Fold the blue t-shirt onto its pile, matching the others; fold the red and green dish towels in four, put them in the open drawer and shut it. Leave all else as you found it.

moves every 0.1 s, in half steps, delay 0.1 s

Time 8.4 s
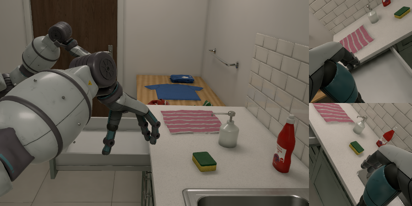C520 R488598435501600500579499562119t521486652i530630654m506630655e422575318 L427597580501600499401501486119t521514652i530370654m506370654e318616603

Le547550451
Le549548449
Le551542447
Le551540447
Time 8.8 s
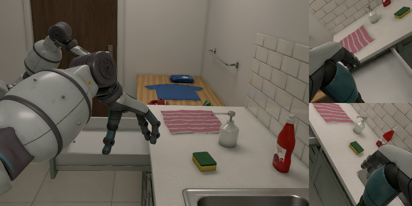C520 R488597435501600500579499562119t521486652i530630654m506630655e422575318 L427597580501600499401501486119t521514652i530370654m506370654e328627593

Le553536447
Le549530451
Le535520463
hold
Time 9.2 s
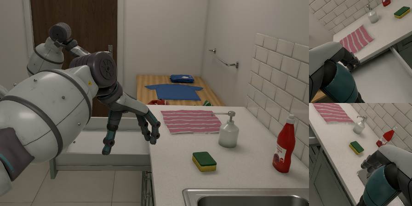C520 R488598434501600500579499562119t521486652i530630654m506630655e422575318 L427598580501600499401500486119t521514652i530370654m506370654e338635581

R500500500
hold
hold
hold
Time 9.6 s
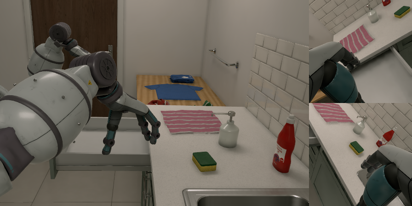C520 R488598435501600500579499562119t521486652i530630654m506630655e422575318 L427597580500600500401500486119t521514652i530370654m506370654e340636579

hold
B500502498
B499506495
B497511492
B496516489
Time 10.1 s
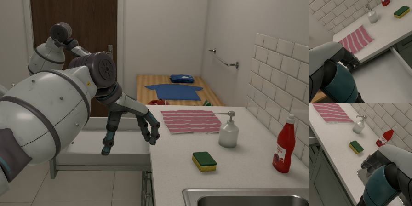C520 R488598434501600500579499561119t521486652i530630654m506630655e420575318 L428597580500600500401500487119t521514652i530370654m506370654e341636580

B496521486
B496525482
B495528480
B494531477
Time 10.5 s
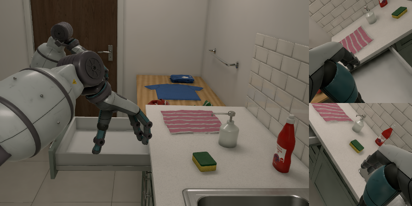C520 R481597434501600500582499557119t521486652i530630654m506630655e410575321 L428597583500600500400500491119t521514652i530370654m506370654e341636586

B493533476
B493535474
B493537473
B493538472
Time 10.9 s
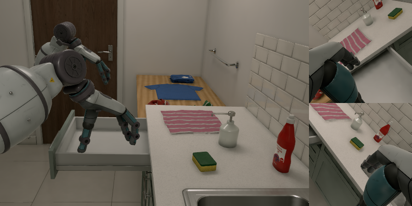C520 R471597434501600500586499551119t521486652i530630654m506630655e393575326 L429597586500600500400500499119t521514652i530370654m506370654e343636595

B493539472
B493539472
B493538472
B493536474
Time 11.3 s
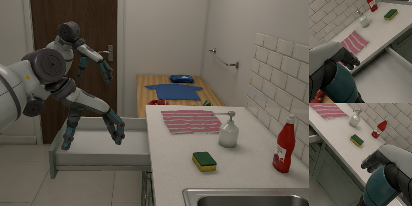C520 R461598435501600500590499544119t521486652i530630654m506630655e373575334 L431597590500600500400500507119t521514652i530370654m506370654e346636607

B494534475
B494532477
B494529479
B495525481
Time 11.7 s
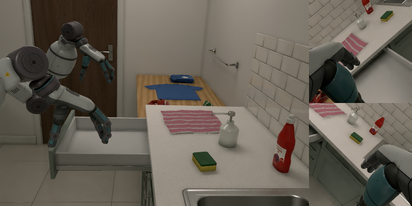C520 R451598437501600499593499537119t521486652i530630654m506630655e356575343 L433597594500600500401500514119t521514652i530370654m506370654e349636616

B496522484
B497518487
B497513491
B498508494
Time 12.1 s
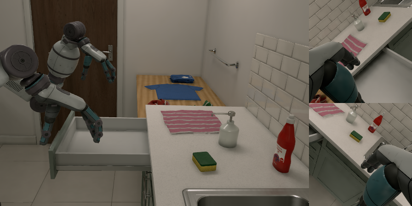C520 R445597439501600499595499533119t521486652i530630654m506630655e345575349 L434597596500600500402500519119t521514652i530370654m506370654e352636623

B499504497
hold
B500502500
B500504500
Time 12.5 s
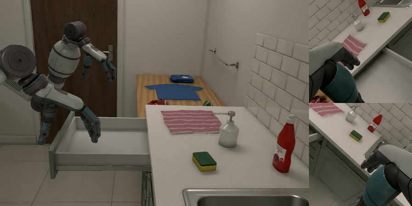C520 R444597438501600499595499532119t521486652i530630654m506630655e343575350 L435597596500600500402500520119t521514652i530370654m506370654e353636624

B500506500
B500507500
B500509500
B500510500
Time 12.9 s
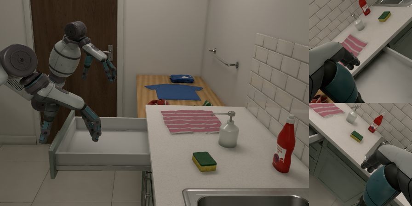C520 R444597441501600499595499532119t521486652i530630654m506630655e343575353 L434597599500600500402500520119t521514652i530370654m506370654e352636626

B500512500
B500514500
B500515500
B500517500
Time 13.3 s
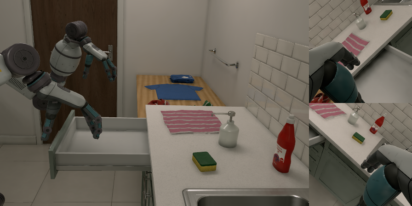C520 R444598446501600500595499532119t521486652i530630654m506630655e342575358 L434597604500600500402500520119t521514652i530370654m506370654e352636631

B500518500
B500520500
B500521500
B500522500
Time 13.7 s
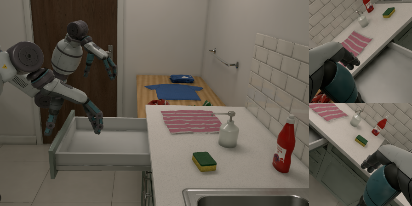C520 R443598454501600500595499532119t521486652i530630654m506630655e342575365 L434597612500600500402500520119t521514652i530370654m506370654e352636639

B500524500
B500526500
B500527500
B500528500
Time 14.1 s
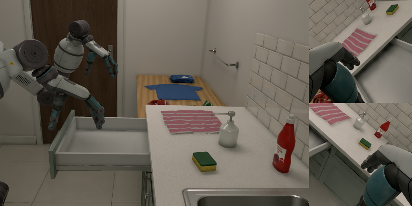C520 R443598465501600499595499532119t521486652i530630654m506630655e341575375 L433597622500600500402500520119t521514652i530370654m506370654e351636649

B500529500
B500530500
B500531500
B500533500
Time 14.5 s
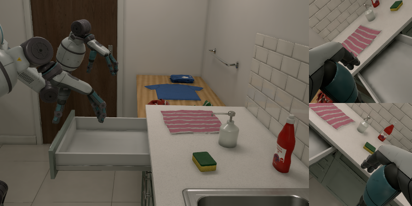C520 R442598477501600499595499532119t521486652i530630654m506630655e341575388 L432597635500600500402500520119t521514652i530370654m506370654e350636661

B500534500
B500535500
B500535500
B500536500
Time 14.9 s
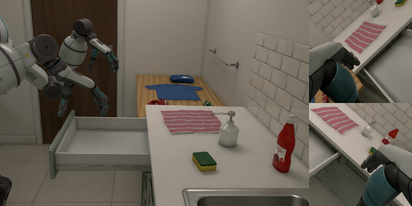C520 R441598492501600499595499532119t521486652i530630654m506630655e340575402 L431597650500600500402500520119t521514652i530370654m506370654e349636676

B500537500
B500538500
B500539500
B500540500
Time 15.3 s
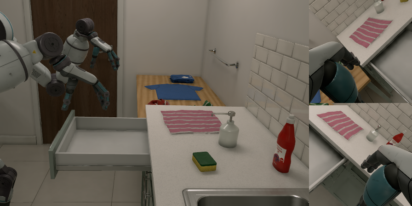C520 R440598508501600499595499532119t521486652i530630654m506630655e339575418 L430597665500600500402500520119t521514652i530370654m506370654e348636691

B500540500
B500540501
B500540501
B500541500
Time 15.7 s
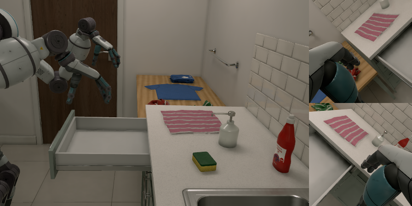C520 R439598525501600499595499532119t521486652i530630654m506630655e338575435 L429597683500600500402500519119t521514652i530370654m506370654e347636709

B500542499
B500542500
B500542500
B500542500
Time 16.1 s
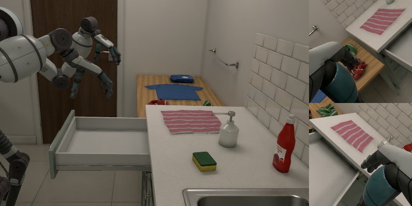C520 R438597543501600499595499532119t521486652i530630654m506630655e337575452 L428597701500600500402500519119t521514652i530370654m506370654e346636726

B500542500
B500542500
B500542500
B500542500
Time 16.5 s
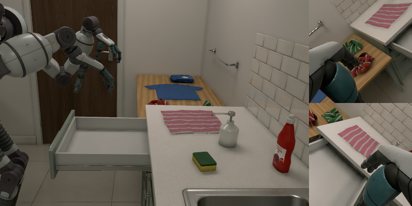C520 R437598561501600499595499532119t521486652i530630654m506630655e335575470 L427597718500600500402500520119t521514652i530370654m506370654e345636744

B500541501
B500541500
B500541500
B500541500
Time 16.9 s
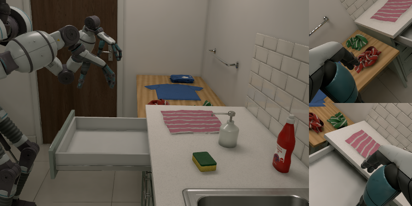C520 R436598579501600499595499532119t521486652i530630654m506630655e335575488 L426597736500600500402500519119t521514652i530370654m506370654e344636762

B500540500
B500539500
B500539500
B500538500
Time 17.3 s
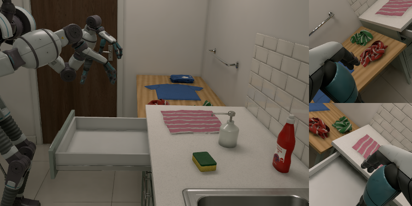C520 R435597596501600499595499532119t521486652i530630654m506630655e333575505 L425597753500600500402500519119t521514652i530370654m506370654e343636779

B500537500
B500536500
B500536500
B500535500
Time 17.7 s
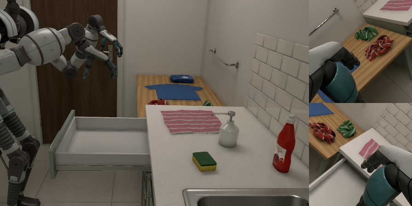C520 R434598611501600499595499532119t521486652i530630654m506630655e332575521 L424597769500600500402500519119t521514652i530370654m506370654e342636795

B500534500
B500533500
B500532500
B500530500
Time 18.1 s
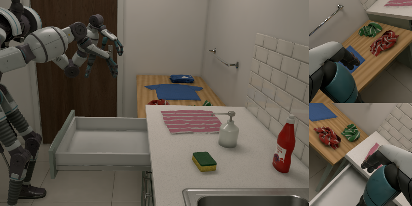C520 R433598626501600499595499532119t521486652i530630654m506630655e331575536 L423597783500600500402500519119t521514652i530370654m506370654e341636810

B500529500
B500528500
B500527500
B500526500
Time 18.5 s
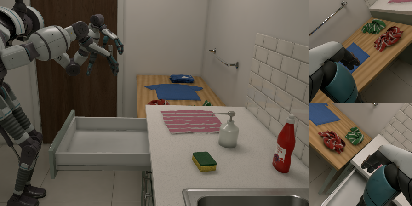C520 R432598638501600499595499532119t521486652i530630654m506630655e331575548 L422597796500600500402500519119t521514652i530370654m506370654e340636822

B500524500
B500523500
B500521501
B500520500
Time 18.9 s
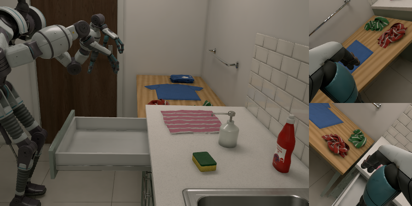C520 R431598648501600499595499532119t521486652i530630654m506630655e330575559 L421597806500600500402500519119t521514652i530370654m506370654e339636833

B500518500
B500517500
B500515500
B500514500
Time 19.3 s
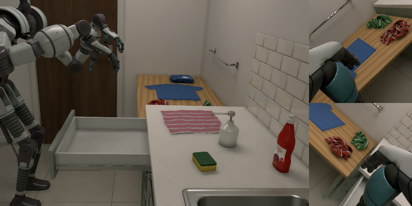C520 R431598656501600499595499532119t521486652i530630654m506630655e330575567 L421597814500600500402500519119t521514652i530370654m506370654e339636841

B500512500
B500511500
B500509500
B500507500
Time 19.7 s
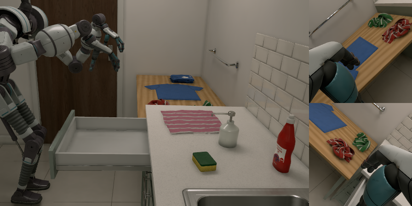C520 R431598661501600499595499532119t521486652i530630654m506630655e329575572 L420597819500600500402500519119t521514652i530370654m506370654e338636846

B500505500
B500504500
hold
B501502500
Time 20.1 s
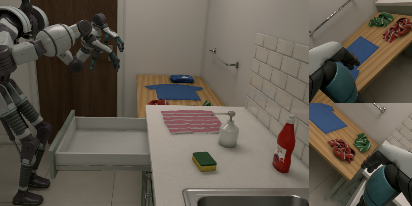C520 R430598663501600499595499532119t521486652i530630654m506630655e329575575 L420597821500600500402500519119t521514652i530370654m506370654e338636849

B507505500
B518510500
B529517500
B538523500
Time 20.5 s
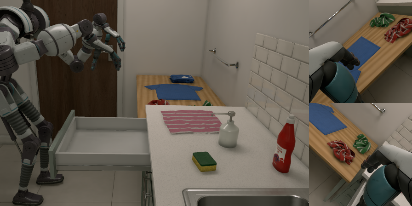C520 R434597666502600500595499532119t521486652i530630654m506630655e332575577 L423596823501600500402501519119t521514652i530370654m506370654e341636851

B546527500
B552530500
B555532500
B556533500
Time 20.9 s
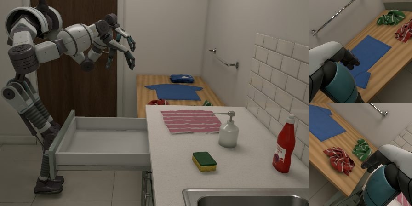C520 R454597680501600499595499532119t521486652i530630654m506630655e350575589 L444597837500600500402500519119t521514652i530370654m506370654e359636863

B556533500
B554532500
B549529500
B542525500
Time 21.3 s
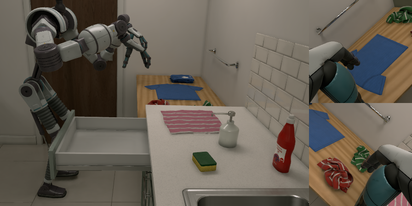C520 R477598695501600499595500532119t521486652i530630654m506630655e373575605 L467598853500600500402500519119t521514652i530370654m506370654e382636879

B534520500
B525514500
B514508500
hold
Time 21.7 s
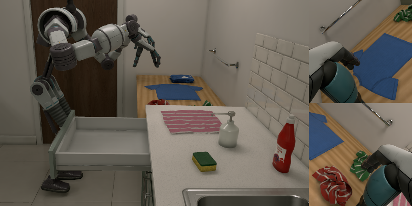C520 R490598704500600499595500532119t521486652i530630654m506630655e388575615 L480598862500600500402500519119t521514652i530370654m506370654e397636889

hold
hold
hold
hold
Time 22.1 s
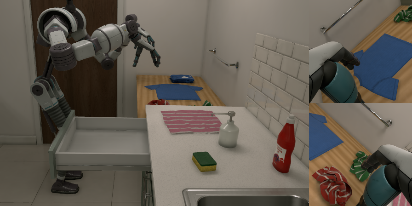C520 R489597703501600499595499532119t521486652i530630654m506630655e389575615 L479597861500600500402500519119t521514652i530370654m506370654e398636889

hold
hold
hold
hold
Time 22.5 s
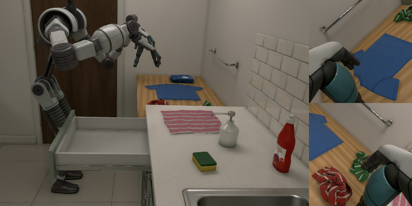C520 R490598704501600499595500532119t521486652i530630654m506630655e389575615 L480598861500600500402500519119t521514652i530370654m506370654e398636889

hold
hold
E489502
E464505
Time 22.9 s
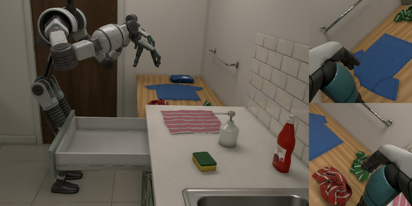C520 R490598704501600499595499532119t521486652i530630654m506630655e389575615 L480597861500600500402500519119t521514652i530370654m506370654e398636889

E431509
E398513
E372517
E356519
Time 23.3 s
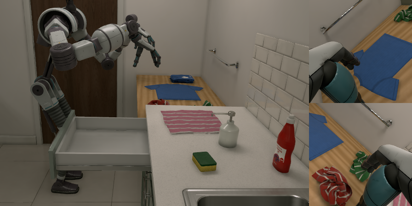C520 R490598704501600499595499532119t521486652i530630654m506630655e389575615 L480597861500600500402500519119t521514652i530370654m506370654e398636889

E353519
E362518
E382515
E413511
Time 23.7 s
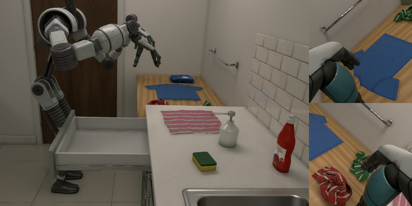C520 R490598704501600499595499532119t521486652i530630654m506630655e389575615 L480597861500600500402500519119t521514652i530370654m506370654e398636889

E449507
hold
hold
hold
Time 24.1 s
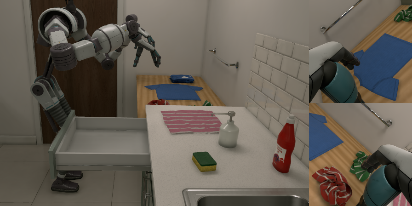C520 R490598704501600499595499532119t521486652i530630654m506630655e389575615 L480597861500600500402500519119t521514652i530370654m506370654e398636889

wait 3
B501500500
B507498500
B519495500
B532492500
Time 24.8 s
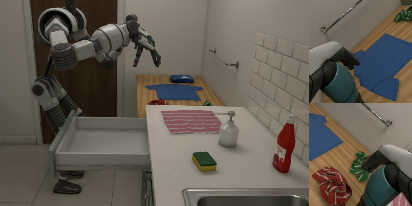C520 R490597704501600499595499532119t521486652i530630654m506630655e390575615 L480597861500600500402500519119t521514652i530370654m506370654e399636889

B544490500
B553488499
B559486499
B562486499
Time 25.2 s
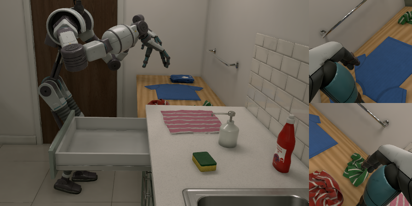C520 R508597701501600499595499532119t521486652i530630654m506630655e407575612 L498597858500600500402500519119t521514652i530370654m506370654e416636886

B562486500
B560486500
B555487500
B547489499
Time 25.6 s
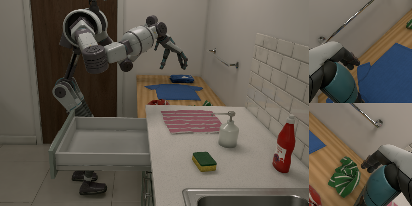C520 R535598696501600499595499532119t521486652i530630654m506630655e433575608 L525597854500600500402500520119t521514652i530370654m506370654e443636882

B537491500
B525494500
B512497500
hold
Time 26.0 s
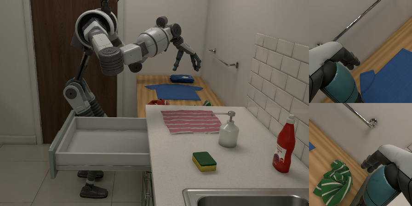C520 R553598693500600500595500532119t521486652i530630654m506630655e450575605 L543598850499600500402499520119t521514652i530370654m506370654e460636879

hold
hold
hold
hold
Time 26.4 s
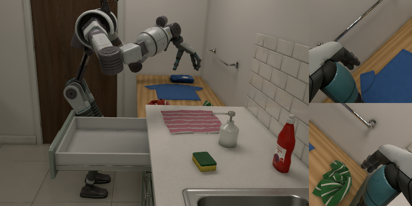C520 R552597693501600499595499532119t521486652i530630654m506630655e451575605 L542597850500600500402500520119t521514652i530370654m506370654e461636879

hold
hold
hold
hold
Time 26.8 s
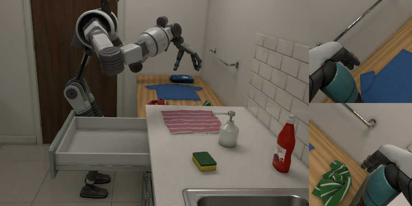C520 R553598693501600499595500532119t521486652i530630654m506630655e451575605 L543598850500600500402500520119t521514652i530370654m506370654e461636878

hold
E501504
E508522
E519547
